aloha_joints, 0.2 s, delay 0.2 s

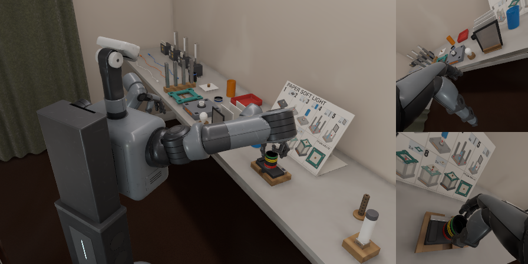R joints 95 84 -112 122 58 -77 121, 558 -347 103, -1 -1 -100, 54 -84 0, 56, tips 16 9 124, 27 82 125, 6 82 124, -13 41 62. L joints 14 21 -11 143 14 -115 29, 457 207 170, 0 0 -100, -100 0 0, 96, tips 17 13 122, 29 -106 123, 6 -107 125, -18 -107 121. Torso joints 592. Base. Camera -592 -726 902, 72 47 -51, 55 -84 0
[0.249, 0.375, -0.195, 2.500, 0.246, -2.014, 0.506, 1.00, 0.017, 0.013, 0.122, 0.029, -0.106, 0.123, 0.006, -0.107, 0.125, -0.018, -0.107, 0.121, 1.653, 1.475, -1.950, 2.125, 1.006, -1.346, 2.119, 0.59, 0.016, 0.009, 0.124, 0.027, 0.082, 0.125, 0.006, 0.082, 0.124, -0.013, 0.041, 0.062, 0.592, 0.000, 0.000, 0.000]

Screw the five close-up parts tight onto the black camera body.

[0.248, 0.375, -0.195, 2.499, 0.246, -2.012, 0.505, 1.00, 0.017, 0.013, 0.122, 0.029, -0.106, 0.123, 0.006, -0.107, 0.125, -0.018, -0.107, 0.121, 1.642, 1.726, -2.030, 2.169, 0.862, -0.714, 1.294, 0.57, 0.016, 0.010, 0.124, 0.026, 0.083, 0.125, 0.006, 0.083, 0.124, -0.013, 0.040, 0.066, 0.592, 0.000, 0.000, -0.001]
